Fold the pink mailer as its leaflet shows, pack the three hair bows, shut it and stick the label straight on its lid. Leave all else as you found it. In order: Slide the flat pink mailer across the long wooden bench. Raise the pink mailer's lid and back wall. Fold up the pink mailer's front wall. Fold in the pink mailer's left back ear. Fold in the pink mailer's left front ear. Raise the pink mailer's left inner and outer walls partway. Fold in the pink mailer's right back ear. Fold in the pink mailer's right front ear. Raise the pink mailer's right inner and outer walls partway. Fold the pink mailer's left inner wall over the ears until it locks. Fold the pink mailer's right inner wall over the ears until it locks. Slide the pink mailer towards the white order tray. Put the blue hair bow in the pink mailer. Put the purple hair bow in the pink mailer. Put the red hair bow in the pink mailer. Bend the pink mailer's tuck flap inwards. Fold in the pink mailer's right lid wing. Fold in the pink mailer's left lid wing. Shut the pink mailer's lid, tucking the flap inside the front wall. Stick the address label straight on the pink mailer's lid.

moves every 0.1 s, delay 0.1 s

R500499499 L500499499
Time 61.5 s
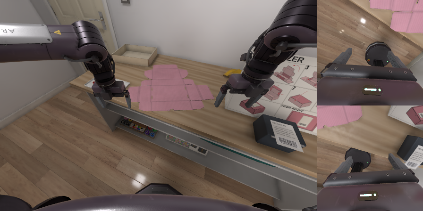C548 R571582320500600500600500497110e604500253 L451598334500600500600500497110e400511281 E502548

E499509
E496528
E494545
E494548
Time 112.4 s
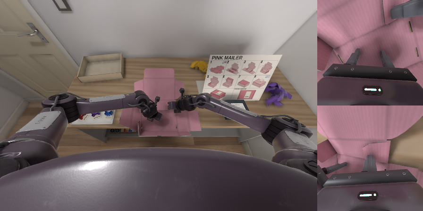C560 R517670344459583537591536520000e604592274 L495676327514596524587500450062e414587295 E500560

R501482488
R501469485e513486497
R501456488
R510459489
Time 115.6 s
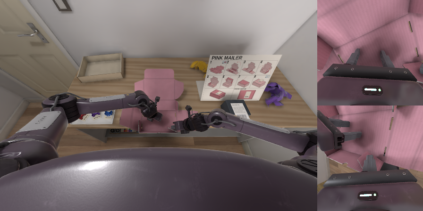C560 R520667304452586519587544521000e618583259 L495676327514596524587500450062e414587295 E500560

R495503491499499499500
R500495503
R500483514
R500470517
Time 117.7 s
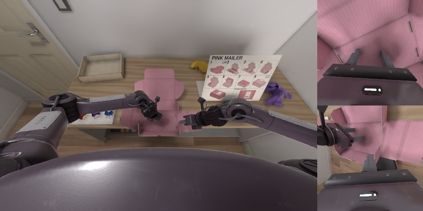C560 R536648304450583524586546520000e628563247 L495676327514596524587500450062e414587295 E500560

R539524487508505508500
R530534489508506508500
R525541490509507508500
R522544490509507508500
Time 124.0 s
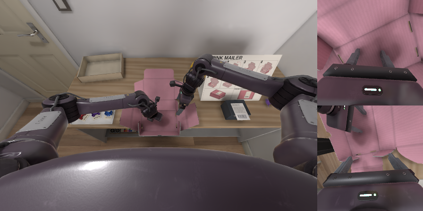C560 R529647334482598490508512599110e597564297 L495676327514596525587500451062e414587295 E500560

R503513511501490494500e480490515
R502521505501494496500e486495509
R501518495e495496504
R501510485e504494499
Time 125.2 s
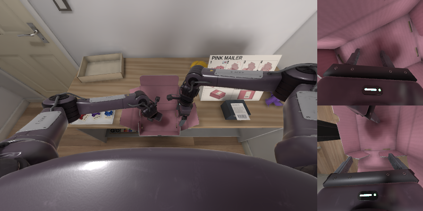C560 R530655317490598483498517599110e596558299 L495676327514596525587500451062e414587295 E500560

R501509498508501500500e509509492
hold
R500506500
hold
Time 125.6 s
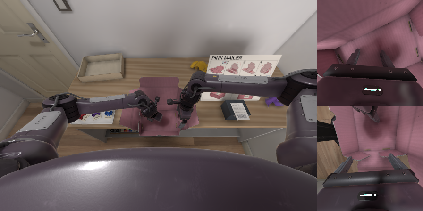C560 R530657316490599492498508600110e600560296 L495676327514596525587500451062e414587295 E500560

R500506501501500500460
R500507506503500500460
R500508511505500500460
R500509514506500500500
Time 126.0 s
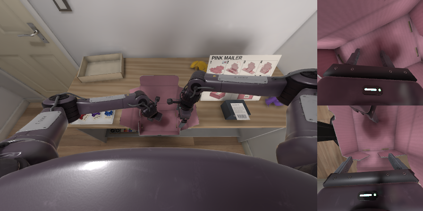C560 R530657318490599494498506600110e600560296 L495676328514596525587500451062e414587296 E500560

R500512513505500500500
R501512507504500500462
R501512503502500500500
R501510501501500500500
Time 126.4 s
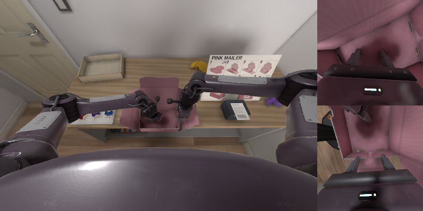C560 R530659322489599501498499600057e600561296 L495676327514596525587500451062e414587296 E500560

R501509501
R501510501
R501511501
hold
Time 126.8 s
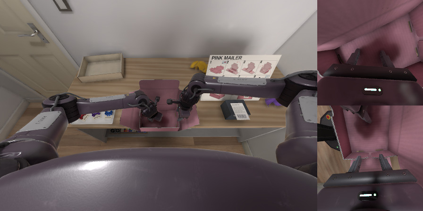C560 R530659323489599503498497600054e600561296 L495676328514596525587500451062e414587296 E500560

hold
hold
L498499497
L498483497
L499461500
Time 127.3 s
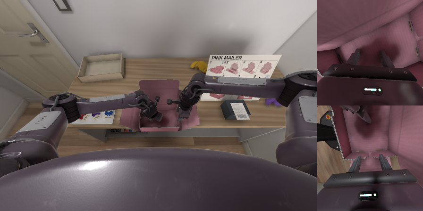C560 R530659322489599502498497600054e600561296 L494676327513596524587500451062e414587296 E500560

L496449500501499499500e492480507
L484453499502496498500
L469461501503493497500
L457473501504491496500
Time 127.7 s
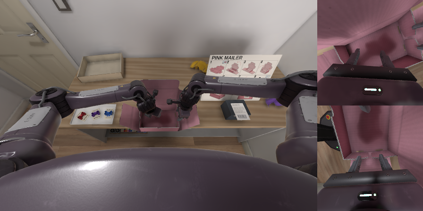C560 R530659322489599503498497600054e600561295 L489655326515595527589499454062e404578294 E500560

R501511499 L450483502505489494500
L448488502506489494500
L447488502506488494500
L448488501506488494500
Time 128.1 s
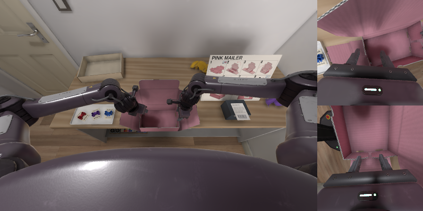C560 R530659322490599503498497600054e601561295 L468647327517591537595495469062e382571276 E500560

L448488501506489494500
L448491502506488494500
L448495503506488494500
L454507502506488494500
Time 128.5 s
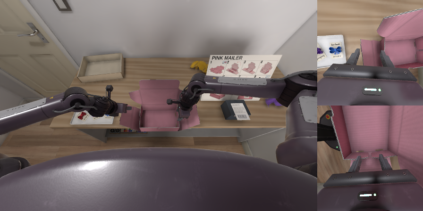C560 R530659322490599503498497600054e601561295 L444642328518586549598487487062e370558252 E500560

L464520502506489494500
L489525502
L515522502502500501500
L533509502501504503500
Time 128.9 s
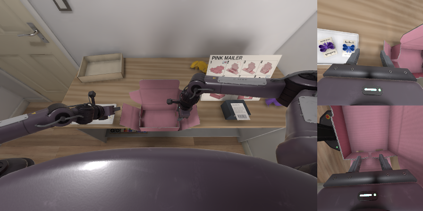C560 R531659323490599503498497600054e601561296 L434650329517581556598482497061e369558248 E500560

L543499499500508505500e508518526
L546493502501510509500
L545490501500511511500
L539491501500511514500
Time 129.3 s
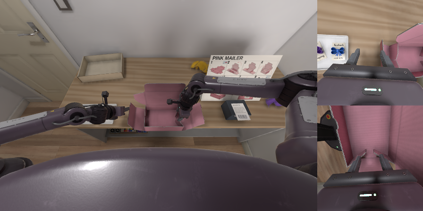C560 R531660322490599501498498600056e601561295 L450648330516581557599491486062e374566259 E500560

L533492501501511516500
L530495503501510516500
L527499503501510515500
L525506503501509513500e533517536
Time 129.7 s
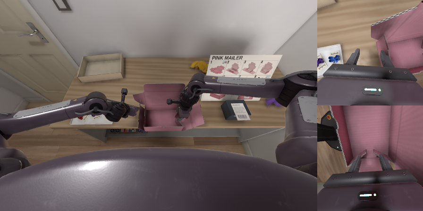C560 R530660322489599501498499600055e600561295 L462645330507583556596510472062e382573272 E500560

L521513502500507511500e531515529
L516517501500504508500
L511519500500502504500
L512518500499500501500
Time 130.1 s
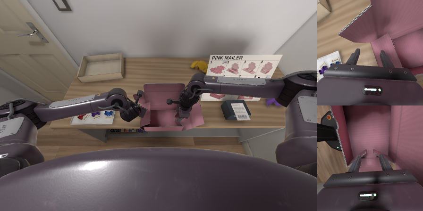C560 R530660322489599501498498600055e600561295 L470649331500583556589525463062e394580284 E500560

L514515500499498499500
L511516501498494496500
L506523501497490494500
L500524503496487492500
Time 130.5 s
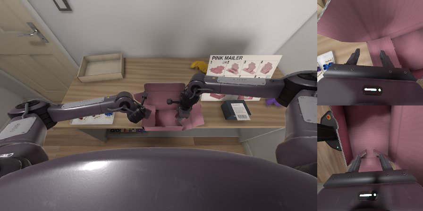C560 R530660322489599502498498600056e600561295 L476657332500583555592522467061e399585286 E500560

L494525504496485491500e499504495
L488522504496484492500e497503494
L489519504497484491500
L490519503497486493500
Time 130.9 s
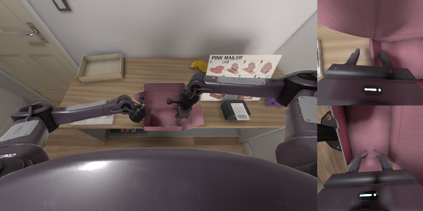C560 R530660322489599501498499600056e600561295 L474665333500587550598509485062e398587283 E500560

L492518502498489495500
L495512501499494497500
hold
L496502500500499501500
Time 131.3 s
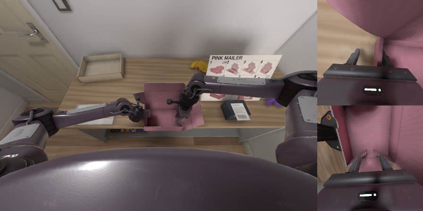C560 R530660322489599501498499600056e600561295 L472672334501588547600499500062e397589281 E500560

hold
L497501500500500501460
L497501500500500501460
L497501500500500501460
hold
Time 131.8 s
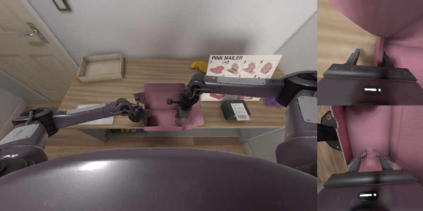C560 R530660322489599501498499600056e600561295 L472672334500588547600499500062e397589281 E500560

hold
L494501501500499501460
L494501501500499501466
hold
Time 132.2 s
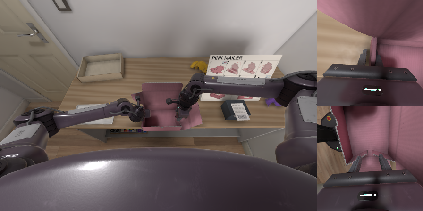C560 R529659322488599502498498600054e600561295 L473672333500588547600499500010e398589281 E500560

hold
hold
hold
hold
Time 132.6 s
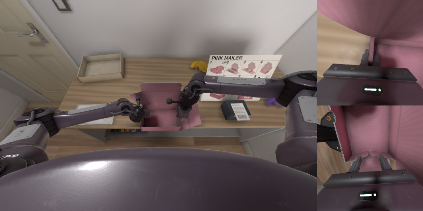C560 R529660322488599502498498600054e600561295 L472672333500588547600500500009e398589281 E500560

hold
hold
hold
hold
L494504502501499500507
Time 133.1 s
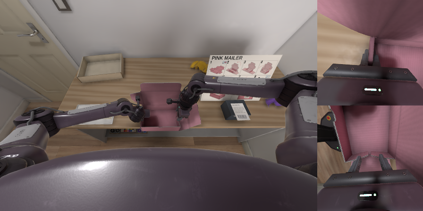C560 R530660322489599502498498600054e600561295 L472672333500588547600500500009e398589281 E500560

L495506502
L494509501
L494511501
L494514501
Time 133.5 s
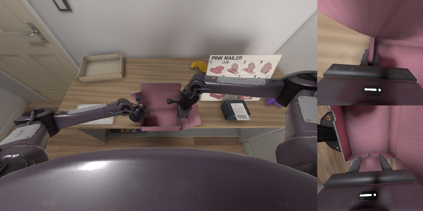C560 R530660323489599502499498600054e600561296 L472672334500588547600500501009e398589282 E500560

L494516501
L494517501500500501507
L495515501
L495515501
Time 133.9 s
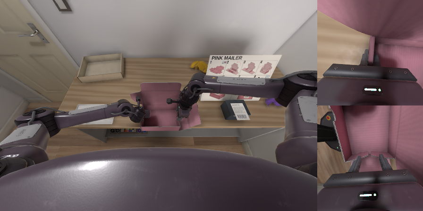C560 R530660323489599502499498600054e600561296 L472674334500588547600500500010e398590282 E500560

L495515501500499500500
L495515501
hold
hold
L495516501
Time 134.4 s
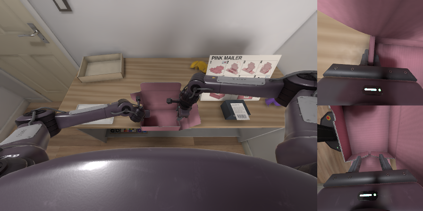C560 R530660324489599502499498600054e599561296 L472674334500588547600500500010e398590282 E500560

L495515502
L495516502
hold
hold
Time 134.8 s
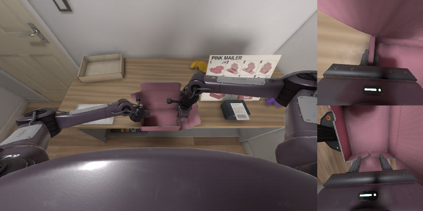C560 R530660324489599502499498600055e599562296 L472675334500589546600500500010e398590282 E500560

R505496495500501500508 L495511502502499501490
R509484494500503500500 L495507502e498496503
R511480498501508503500 L495506502
R513482501502514505500 L495505502
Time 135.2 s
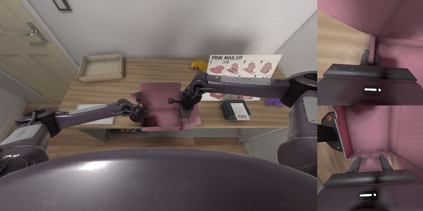C560 R532656321489599502501498600062e602560293 L472674333500589546600500501010e398590281 E500560

R514488502502517506500
R514492503502517506500
R514494504503517506500
R513494504503517506500
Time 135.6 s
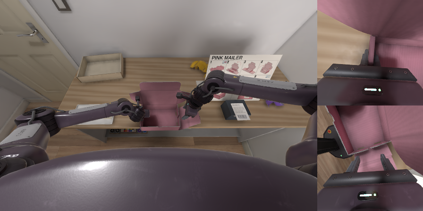C560 R538650322481598508524496597063e612558283 L471674334499589545600500501009e398589281 E500560

R513494504502517506500e514496480
R514494504502517506500e513494480
R514494504502517506500e512497479
R514495504502516506500
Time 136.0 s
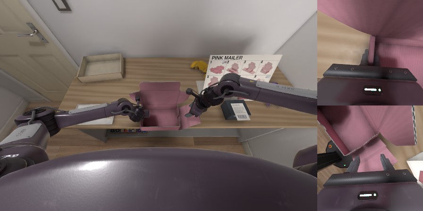C560 R544648324476595518549496587063e620556273 L471674333499589545600500501009e398589281 E500560

R513495504503516506500
R514494505503517506500
R514494504502517506500
R514494504502517506500
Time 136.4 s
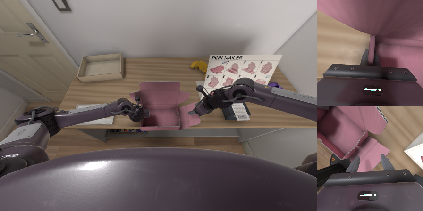C560 R551645326473592528570499571063e624556262 L471674334499589545600500501009e398589281 E500560

R515494505503517506500
R515494504503517506500
R515495503502517506500
R515497504502517506500
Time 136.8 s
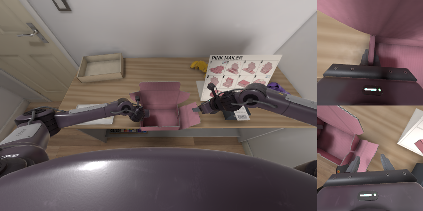C560 R558643328473588539586504550063e628554253 L471674334499589545600500501009e398589281 E500560

R516499503502517505500
R518500503502516505500
R519503502503516506500
R518507501503516506500
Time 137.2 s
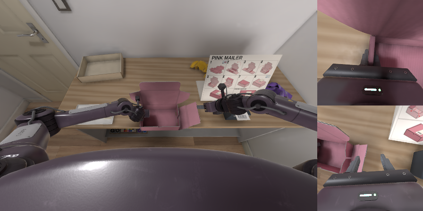C560 R566642330477585548596511526063e629553246 L471674334499589545600500501009e398589281 E500560

R513516500502514505500
R505523501502511504500
R488520501501505501500
R472510500501499498500
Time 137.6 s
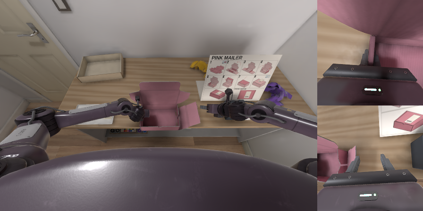C560 R571650331481581556598519505063e629555246 L471674334499589545600500501009e398589282 E500560

R464499500501495496500
R462491501502493495500e494505526
R461488500502490492500e491505530
R462490501502489488500
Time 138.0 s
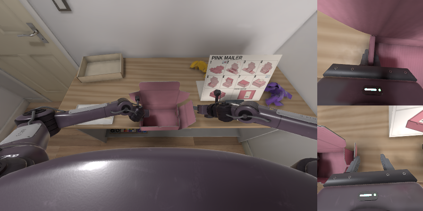C560 R559649332482581556598515511062e627557253 L471675334499589545600501501009e398589282 E500560

R465492500501489485500
R468494502501489484500
R472496502502489484500
R474501502502490485500
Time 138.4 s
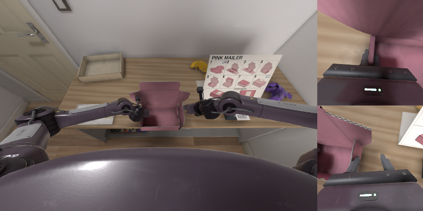C560 R542645333490583555595491529063e618562274 L471674334499589545600500501009e398589281 E500560

R477507501501492488500
R481513501500494491500
R487518499500496494500
R491520499e485508511
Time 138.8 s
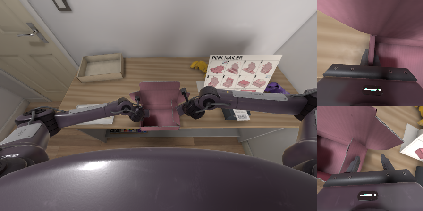C560 R533649333498583556589476539062e608567286 L471674334499589545600500501009e398589281 E500560

R489518499
R487515499499502500500 L499505500503500500500
R490516500498507504500
R495519502497511507500
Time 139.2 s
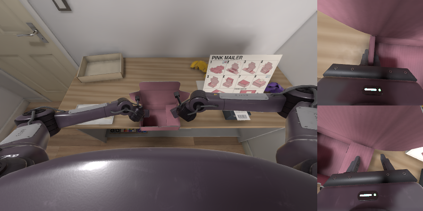C560 R528655333499583556589475539062e603570289 L471674334499589545600500501009e398589281 E500560

R502520503496514508500
R507519503496515509500
R509519504496515509500e503506494
R510519503496515509500e502505495
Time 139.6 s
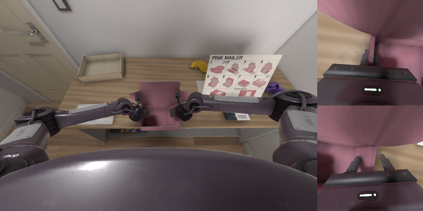C560 R529664335499586551598490519063e603576287 L471674334499589545600500501009e398589281 E500560

R509519502497514507500
R507518501498510505500
R504511501499505503500
hold
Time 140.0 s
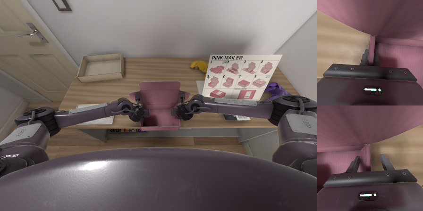C560 R532672335499588547600500502063e603578285 L471674334499589545600500501009e398589281 E500560

hold
R500500500500500499500
hold
hold
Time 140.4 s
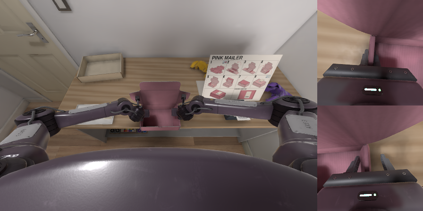C560 R532672336499588547600500502063e603578285 L471674334500589545600500501009e398589281 E500560

R500499499500500500460
R500499498500500499460
R500499498501500499460
hold
R503500499500501499460
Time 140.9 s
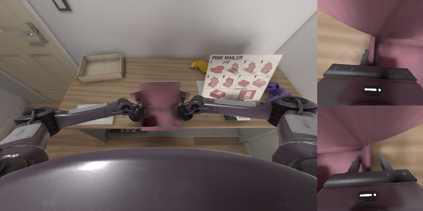C560 R531672335499588548600501502043e603579285 L472674333501589545600499500009e398589281 E500560

R506500500500501499464
hold
R505501500
hold
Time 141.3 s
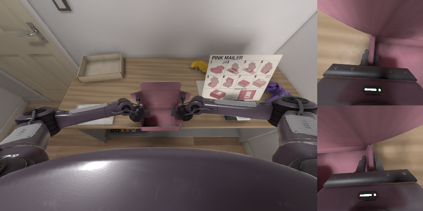C560 R531671335498588548600501501015e603578285 L472674333500589545600500501009e398589281 E500560

hold
hold
hold
R502503500499499499507
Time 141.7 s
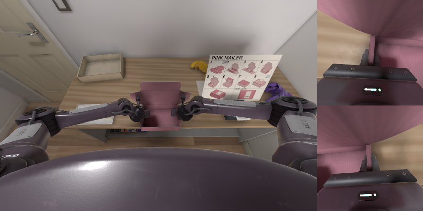C560 R532672335500588548600500501009e602579285 L472674333500589545600500501009e398589281 E500560

R503506500
R503508499
R503511499
R503513499
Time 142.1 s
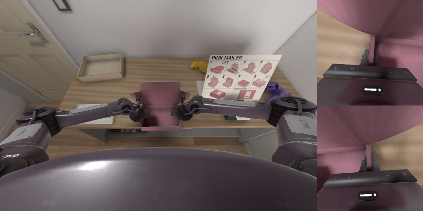C560 R531672336499588548600500501010e602579286 L472674334500589545600500501009e399590282 E500560

R504514499499500499507
R504516499
R503515500
R503514500
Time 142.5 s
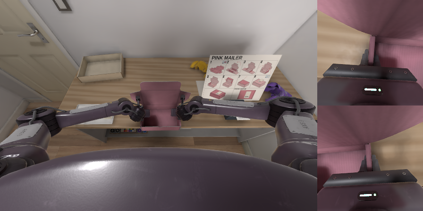C560 R532674336499589546600500501011e602580287 L472674334500589545600500501009e399590283 E500560

R503514500
hold
hold
hold
